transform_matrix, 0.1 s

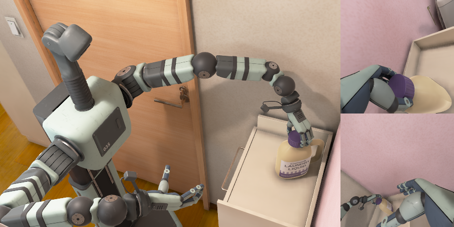R 517 -119 463, -6 98 -18, 96 1 -27, 81, tips 13 -10 103, 18 89 104, 3 90 105, -11 90 102. L 677 339 197, 0 -1 -100, -89 46 -1, 50, tips 14 -9 104, 18 -71 105, 3 -72 105, -11 -65 102. Camera 861 -531 1284, -44 52 -73, 84 53 -13
right matrix: 0.264 0.962 -0.064 0.517 0.191 0.013 0.982 -0.119 0.945 -0.271 -0.180 0.463; gripper: 0.081; thumb: 0.013 -0.010 0.103; index: 0.018 0.089 0.104; middle: 0.003 0.090 0.105; ring: -0.011 0.090 0.102
left matrix: -0.455 -0.890 0.003 0.677 -0.890 0.455 -0.011 0.339 0.008 -0.007 -1.000 0.197; gripper: 0.050; thumb: 0.014 -0.009 0.104; index: 0.018 -0.071 0.105; middle: 0.003 -0.072 0.105; ring: -0.011 -0.065 0.102

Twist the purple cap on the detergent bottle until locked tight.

right matrix: 0.263 0.963 -0.064 0.517 0.191 0.013 0.982 -0.118 0.946 -0.270 -0.180 0.463
left matrix: -0.456 -0.890 0.000 0.677 -0.890 0.456 -0.010 0.340 0.009 -0.005 -1.000 0.195; gripper: 0.036; thumb: 0.013 -0.013 0.104; index: 0.018 -0.069 0.105; middle: 0.003 -0.071 0.105; ring: -0.011 -0.064 0.102
